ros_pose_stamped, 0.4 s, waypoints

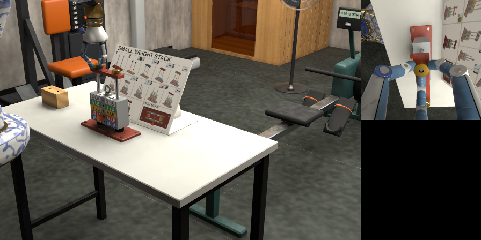R 493 -94 257, -1 0 -100, 83 -56 -1, 23, tips 0 -20 146, 19 10 146, -14 9 146. Base. Camera -611 -1532 773, 68 62 -39, 67 -74 0
pose: {position: {x: 0.4927, y: -0.0943, z: 0.2570}, orientation: {x: -0.883, y: -0.470, z: 0.004, w: 0.002}}
gripper: {position: 0.0229}
thumb: {thumb_x: 0.0000, thumb_y: -0.0199, thumb_z: 0.1464}
index: {index_x: 0.0194, index_y: 0.0104, index_z: 0.1457}
middle: {middle_x: -0.0137, middle_y: 0.0091, middle_z: 0.1455}
base: {forward: 0.0000, left: 0.0000, turn_left: 0.000}

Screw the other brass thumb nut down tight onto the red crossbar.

pose: {position: {x: 0.4921, y: -0.0935, z: 0.2577}, orientation: {x: -1.000, y: -0.031, z: 0.003, w: -0.002}}
gripper: {position: 0.0079}
thumb: {thumb_x: 0.0000, thumb_y: 0.0071, thumb_z: 0.1304}
index: {index_x: -0.0135, index_y: -0.0075, index_z: 0.1228}
middle: {middle_x: 0.0152, middle_y: -0.0098, middle_z: 0.1217}
base: {forward: -0.0001, left: -0.0006, turn_left: 0.000}
